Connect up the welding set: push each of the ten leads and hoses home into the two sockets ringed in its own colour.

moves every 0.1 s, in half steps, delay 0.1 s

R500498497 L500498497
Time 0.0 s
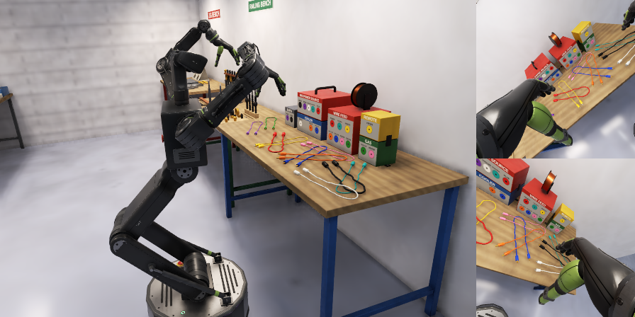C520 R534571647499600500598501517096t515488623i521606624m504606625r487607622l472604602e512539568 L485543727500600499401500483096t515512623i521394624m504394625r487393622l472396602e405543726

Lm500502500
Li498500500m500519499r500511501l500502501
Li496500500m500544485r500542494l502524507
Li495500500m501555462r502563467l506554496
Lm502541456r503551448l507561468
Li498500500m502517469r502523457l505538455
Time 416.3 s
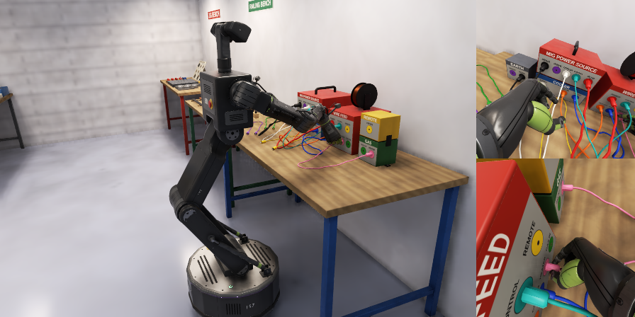C520 R635651706546570555524550417003t513536623i516560625m506545563r490543556l478542550e570602637 L557612776562562451439499421019t515477624i515430625m506457574r490460566l478461560e465634749

R495496494t499497500i499503500
R494496495t500495500i500505500
R491498496500498500500t501494500i500505499m500498503r500498503l501498504
R489500494500496500500t502495501i500504500m500499504r500499503l500499503
R486502492499494502500i500501500m500499507r500498507l501498505
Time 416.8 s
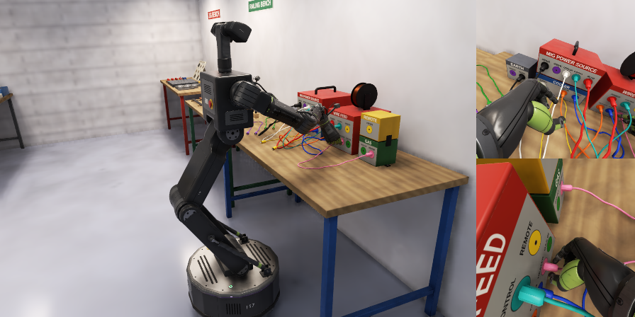C520 R634651706546569555525550417011t513529623i515566625m506544564r490542558l478541552e571603635 L556612776562561451439499421019t515477624i515430625m506457574r490460566l478461560e465634749

R480502493499492502500m500501505r500500504l500499503
R479500492500492503500m500500504r500500504
R480500493500492503500t501500500r500500502l500500502
R488500493m500500502r500500502
Rm500500502r500500502l501500502
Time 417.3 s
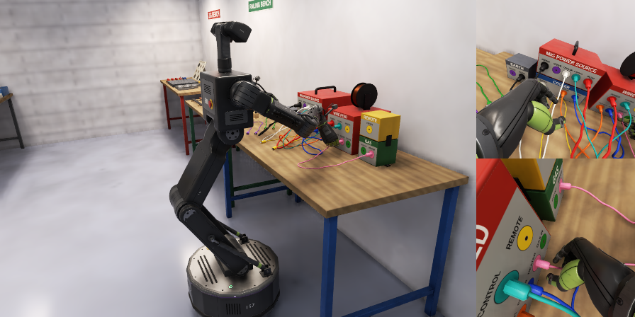C520 R629652705541571558529550419014t515527624i515567625m507544571r490541564l478539557e571606630 L557612776562562451438499421019t515477624i515430625m506457574r490460566l478461560e465634748

Rm500500502l501500502
Rt500505500i500496500m500500503r500499501
Rr500499501
Ri500496500
Rt500504500i500495500
Rt500504500
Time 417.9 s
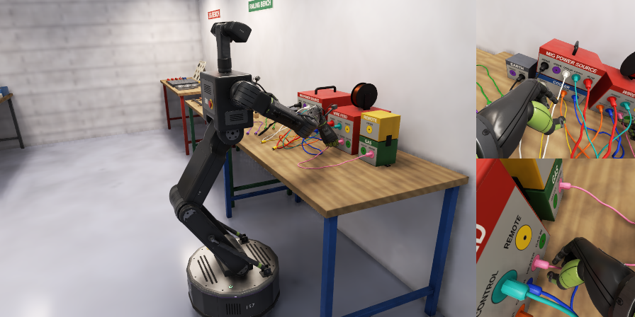C520 R629652704541571558529550419007t515532624i515563625m507544575r490540566l479539559e571606629 L557612776562562451438499421019t515477624i515430625m506457574r490460566l478461560e465634748

Rt500504500i501495500
Rt500504500i501496500
Rt501511496i502488496m500500498r500500499
Rt500502500i500498500m499500500r500499500
Rt501513495i502487495m500500498r500500499l500500499
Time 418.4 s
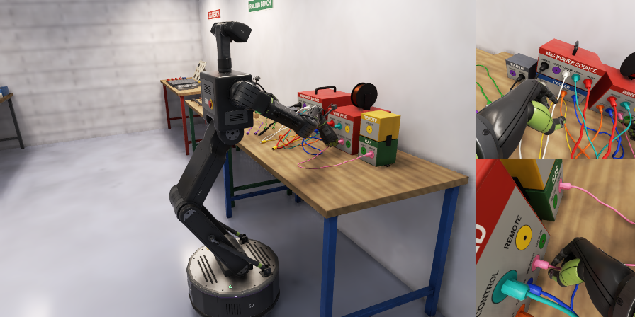C520 R629652704541571558529550419000t516538624i517556625m507544574r490540566l479539559e571606629 L557612776562562451438499421019t515477624i515430625m506457574r490460566l478461560e465634748

Rt502524489i504476488m500500497r500500497l500500497
Rt503527487i505473486
R498496499t503530485i506470483m500500497r500500497
R501492498t505540474i508461471m500500497r500500497l501501498
R502490497t506541472i510460469m500500497l501501498
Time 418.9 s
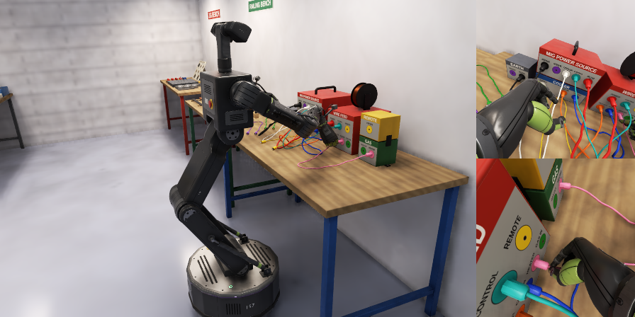C520 R629652704541571558529550418000t517542623i517553624m506544571r490540563l478539556e571606629 L557612776562562451438499421019t515477624i515430625m506457574r490460566l478461560e465634748

R504492498i510459469m500500497r500500497l501501498
R507494500m500500497r500501497l500500498
R509494502m500500497l500500498
R510494500m500500497r500501498l500500498
Rt505540472m500500497r500501498l500501498
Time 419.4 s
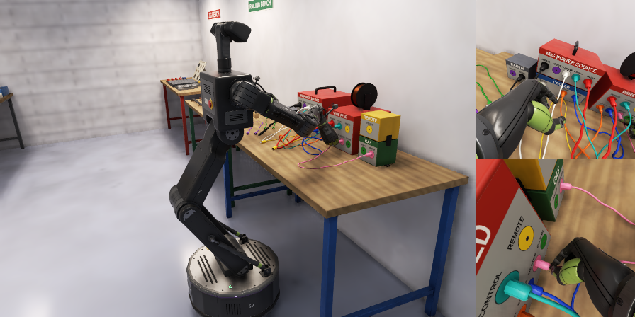C520 R630652705540571558529550418000t517544622i517553624m506544566r490541559l479540553e571605630 L556612776562561451438500421019t515477624i515430625m506457574r490460566l478461560e465634748

Rm500501498
R509494502r500501499
Rt499511497i502489496m500499510r500499508l501498507
Rt502528485i506472484m500498507r500499506l501498505
Rt506542471i510459469m500500502r499500502l500500502
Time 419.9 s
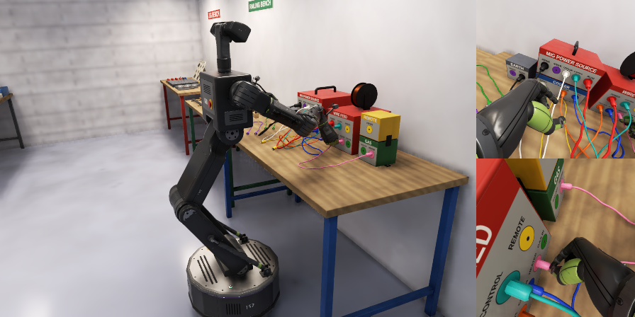C520 R630652705540571558529550418000t517544622i517553624m507544565r490541558l479541553e571605631 L556612776562561451438500421019t515477624i515430625m506457574r490460566l478461560e465634749

Rt506542470m500500497r500500497l500500498
R505496496m500500497r500500497l500501498 L503498492502508501500
R502496494m500500497r500501497l501501498 L507496483502518501500
R500498493m500500497r500501497l500501498 L515494469503532502500
R497498490t505540473i510458470 L519490457506546505500
